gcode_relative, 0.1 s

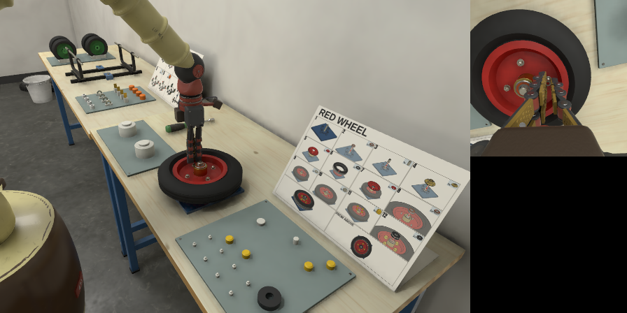R 512 306 83, 0 0 -100, -21 98 0, 7. Base. Camera 461 -579 612, 18 84 -52, 98 -19 3

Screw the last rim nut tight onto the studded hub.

G91 G1 X0.0 Y-0.2 Z-2.8 A0.0 B0.0 C0.0 S0.1
